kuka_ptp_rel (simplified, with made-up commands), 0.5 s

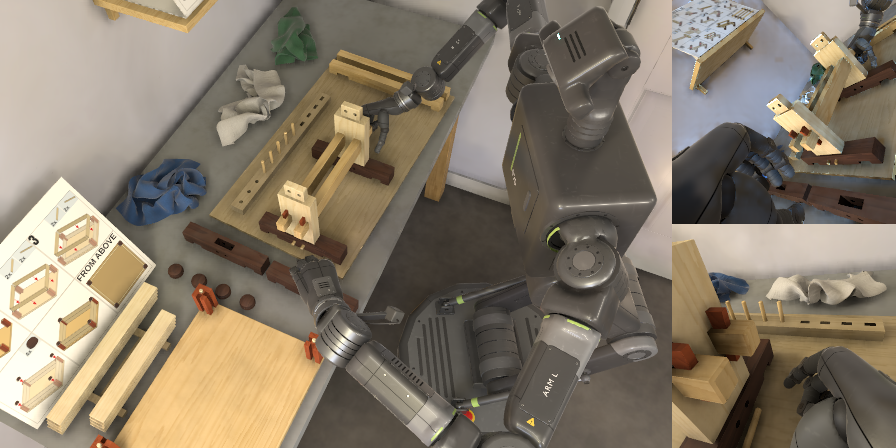R joints 96 99 -138 121 -29 -16 161, 361 -367 37, 36 60 -71, 86 -51 0, 49, tips 14 3 124, 15 90 126, 6 43 74, -10 41 64, -22 39 59. L joints 63 58 -60 106 112 -45 -50, 471 130 192, 23 -38 -90, -18 89 -42, 26, tips 15 -27 125, 21 -68 126, 4 -67 125, -12 -68 121, -27 -70 109. Torso joints 291. Base. Camera 412 679 1223, 2 -55 -83, -100 2 -3

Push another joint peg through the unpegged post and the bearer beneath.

R: PTP_REL {A1 2.74, A2 -0.66, A3 -3.46, A4 -0.44, A5 -4.64, A6 1.75, A7 2.71}
R: GRIP(47.3)
R: SET_thumb({thumb_x 0.0, thumb_y 1.9, thumb_z 0.2})
R: SET_index({index_x -0.2, index_y -2.1, index_z -0.5})
R: SET_ring({ring_x 0.0, ring_y -1.1, ring_z 0.9})
